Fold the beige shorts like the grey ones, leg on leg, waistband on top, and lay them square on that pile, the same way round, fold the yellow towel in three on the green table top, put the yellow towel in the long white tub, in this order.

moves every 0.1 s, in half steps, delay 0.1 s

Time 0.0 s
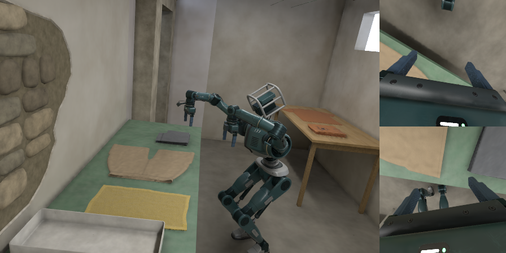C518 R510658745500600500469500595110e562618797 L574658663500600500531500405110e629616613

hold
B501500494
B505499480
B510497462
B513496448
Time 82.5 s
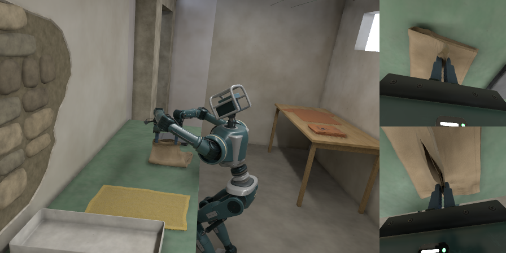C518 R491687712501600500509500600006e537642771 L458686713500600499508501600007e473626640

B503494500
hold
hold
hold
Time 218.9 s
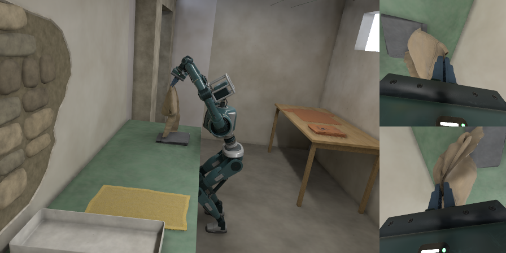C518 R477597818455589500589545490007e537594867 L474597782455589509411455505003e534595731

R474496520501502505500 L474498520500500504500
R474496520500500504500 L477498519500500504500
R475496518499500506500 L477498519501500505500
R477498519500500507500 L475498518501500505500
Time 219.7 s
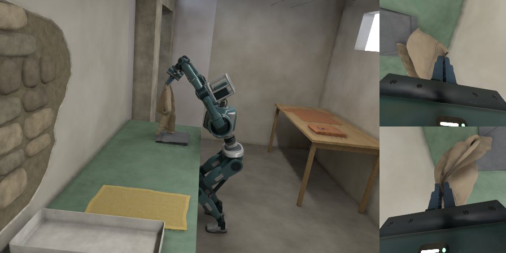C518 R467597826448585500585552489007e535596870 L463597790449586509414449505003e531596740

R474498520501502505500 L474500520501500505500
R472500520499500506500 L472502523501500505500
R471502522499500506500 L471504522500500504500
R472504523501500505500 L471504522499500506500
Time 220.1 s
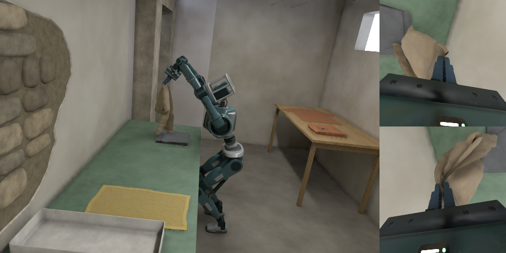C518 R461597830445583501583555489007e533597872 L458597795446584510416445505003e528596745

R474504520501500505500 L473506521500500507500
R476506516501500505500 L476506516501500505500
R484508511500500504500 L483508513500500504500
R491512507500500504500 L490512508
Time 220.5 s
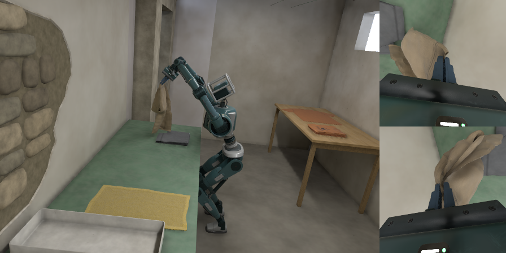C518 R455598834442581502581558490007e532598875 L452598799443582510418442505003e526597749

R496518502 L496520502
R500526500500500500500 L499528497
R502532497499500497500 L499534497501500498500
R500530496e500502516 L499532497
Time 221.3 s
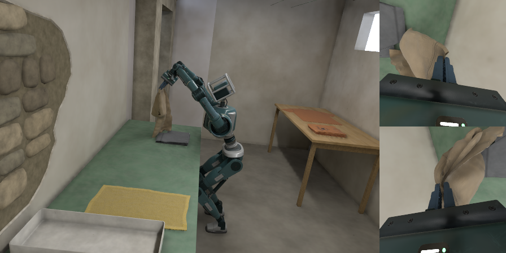C518 R455607833443582501581557489007e531600881 L452608798444582510418443505003e524600742

R519502469499500497500 L519502469
R521502468499500497500 L521502468499500497500
R521502473499500497500 L524502472500500496500
R522502476499500497500 L523502477
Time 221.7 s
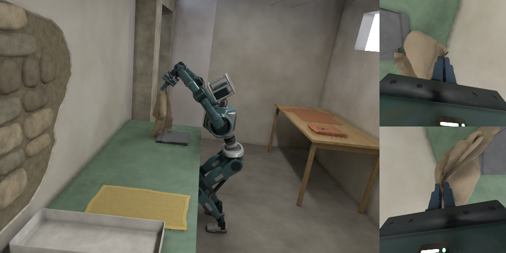C518 R459608827444583501582555489007e531599878 L456608791445583509417445505003e526600736

R523500481499500497500 L523502481499500497500
R525500485500500496500 L524502484500500496500e516496481
R527500486 L527500486500500496500
R527500486500498496500 L527500486499500495500
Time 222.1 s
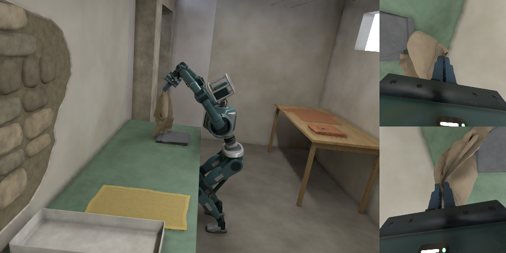C518 R464609823447585501584553489007e532598876 L461609787448585510415447505003e529600730

R531500488 L529500487
R528500491498500496500 L529502490499502497500
R519500495 L520500493499500497500
hold
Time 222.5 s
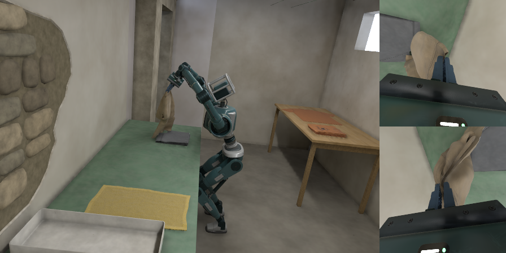C518 R470609820449586500585551489007e533597876 L467609785450586510414449506003e532599726

hold
hold
hold
hold
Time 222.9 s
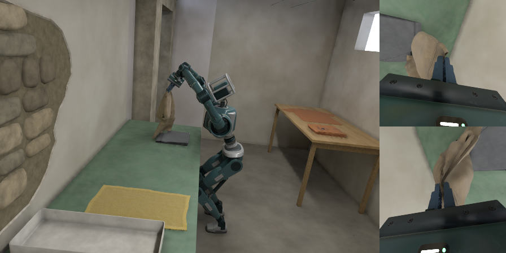C518 R470609820449586500586551489007e533597876 L467609784450586509414450505003e532599726

hold
hold
hold
hold
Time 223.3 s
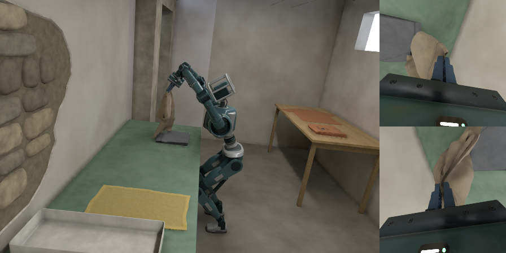C518 R470609820449586500586551489007e533597876 L467609784450586509414450505003e532599726

hold
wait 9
R500486504 L500488504
R497474510 L497476510
R495466513 L495466516
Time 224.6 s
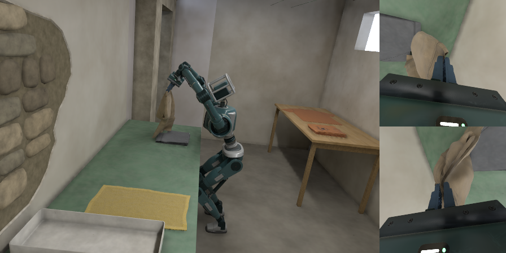C518 R470607821449586500586551489007e533597876 L466607785450586509414450505003e532599727

R492464516502500501500 L491464518501500503500
R490466520 L490466520
R488470523 L490470524
R485480528501500503500 L487482530501500503500
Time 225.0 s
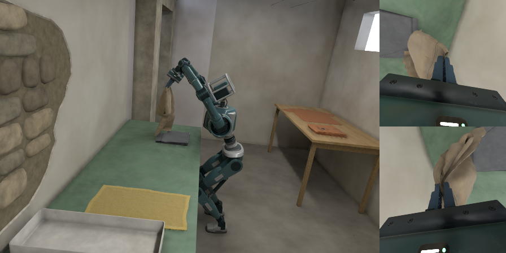C518 R468600825449586501585551489007e534596873 L465600789450586509414449505003e531596735

R483490532500500504500 L483492532500500504500
R480496537500500504500 L480496537500500504500
R477498542500500504500 L477498542501500505500
R475498546501500505500 L475500546501500505500
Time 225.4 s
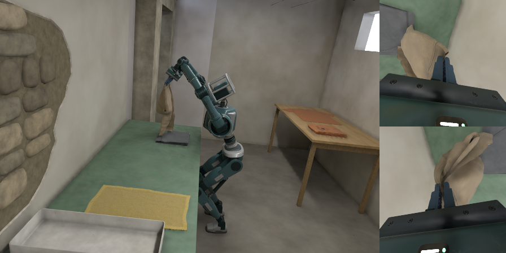C518 R464598832447585501584553490007e534596876 L461598797448585509415447505003e529596743

R474496547501500505500 L474498547501500505500
R476496548500500507500 L475498550500500507500
R475498550 L475498550
R476498548500500504500 L475498546500500504500
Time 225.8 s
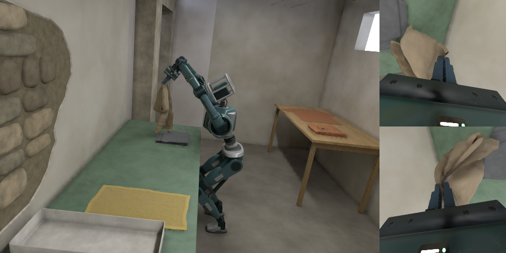C518 R459598842443582501582556490007e533598882 L456598807444582510418444505003e527597754

R477500542501502505500 L477500542501500505500
R480504537501500505500 L479504539501500505500
R482508534500500504500 L483508536500500504500
R485512533 L484514535
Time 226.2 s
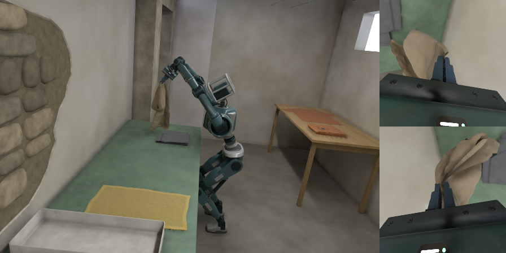C518 R454599851441581502580559490007e533600887 L451599816442581510419441504003e526599766

R487516530 L485516528
R487516525 L488516523501500503500
R490514520501500503500e505504519 L490514520
R496506511 L496510511
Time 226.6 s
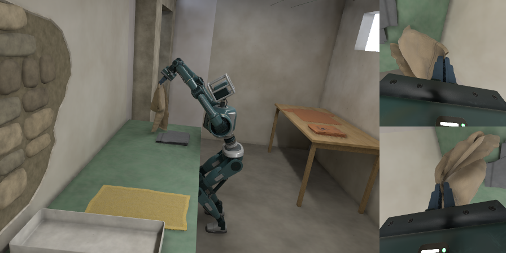C518 R451602857441580501580559490007e532602892 L448602822441580510420440505003e524602773

R500500504
L500498500
hold
hold
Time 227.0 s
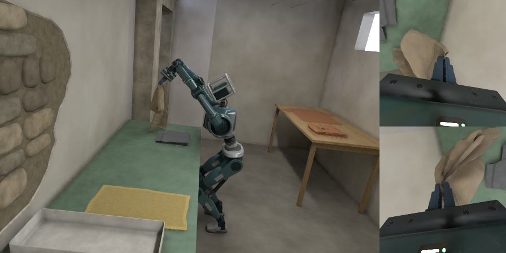C518 R451603858440580502579560490007e533602894 L448603823441580510420440504003e524603774

hold
hold
hold
hold
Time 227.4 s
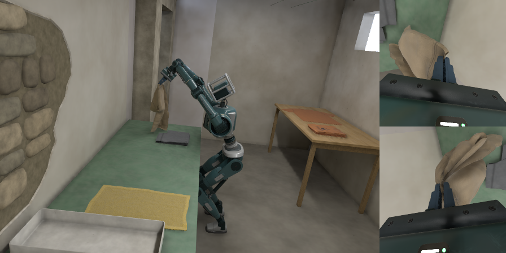C518 R451603858440580502579560490007e533602894 L448603823441580510420440505003e524603775

hold
hold
hold
hold
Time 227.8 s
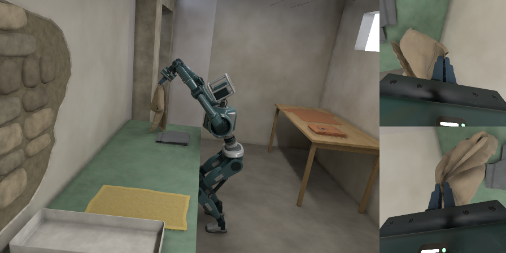C518 R451603858440580502579560490007e533602894 L448603823441580510420440505003e524603775

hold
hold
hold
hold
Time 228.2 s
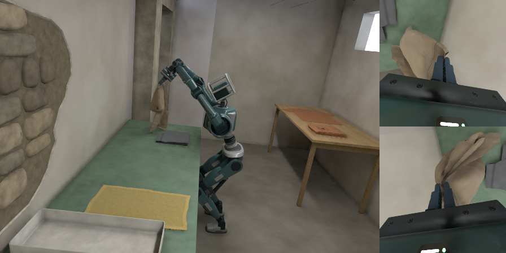C518 R451603858440580502579560490007e533602894 L448603823441580510420440505003e524603775

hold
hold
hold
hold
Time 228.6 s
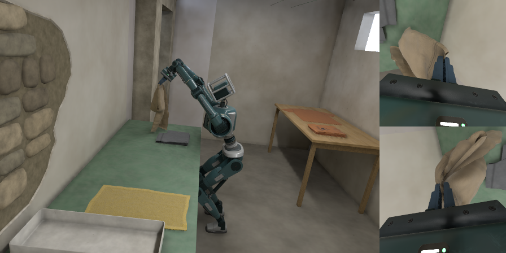C518 R451603858440580502579560490007e533602894 L448603823441580510420440505003e524603775

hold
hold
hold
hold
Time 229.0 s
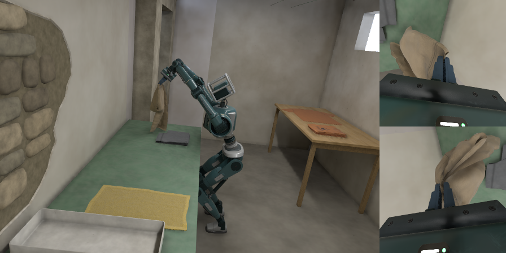C518 R451603858440580502579560490007e533602894 L448603823441580510420440505003e524603775

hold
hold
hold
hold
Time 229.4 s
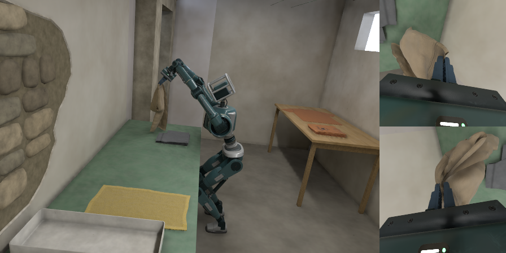C518 R451603858440580502579560490007e533602894 L448603823441580510420440505003e524603775

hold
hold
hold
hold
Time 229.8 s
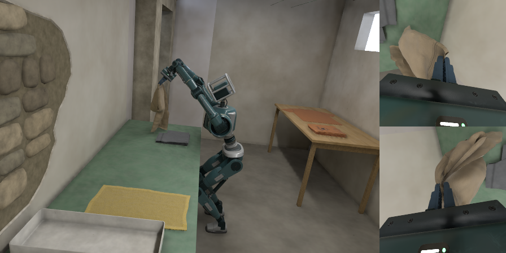C518 R451603858440580502579560490007e533602894 L448603823441580510420440505003e524603775

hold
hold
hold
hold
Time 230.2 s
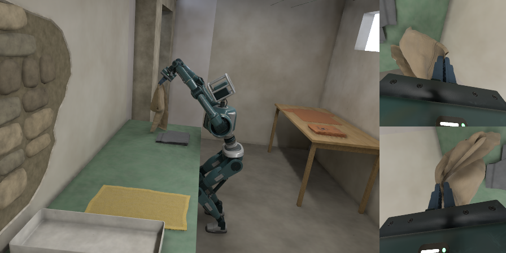C518 R451603858440580502579560490007e533602894 L448603823441580510420440505003e524603775

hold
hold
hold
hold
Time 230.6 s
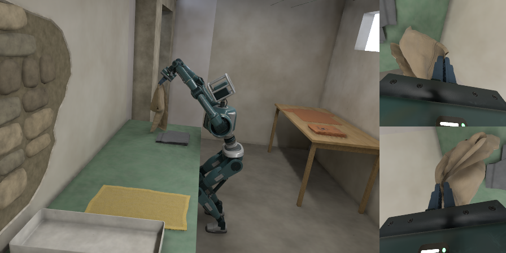C518 R451603858440580502579560490007e533602894 L448603823441580510420440505003e524603775

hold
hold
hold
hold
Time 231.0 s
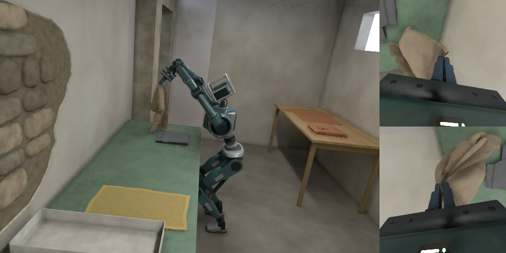C518 R451603858440580502579560490007e533602894 L448603823441580510420440505003e524603775

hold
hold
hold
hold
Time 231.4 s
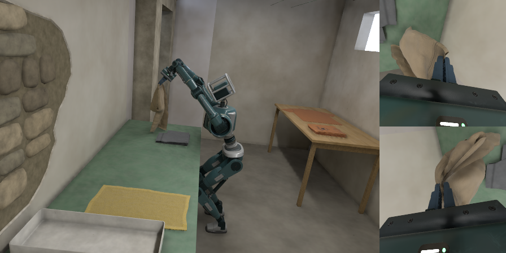C518 R451603858440580502579560490007e533602894 L448603823441580510420440505003e524603775

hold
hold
R503508490 L502510489500498500500
R505516480498500499500 L502518480498498499500
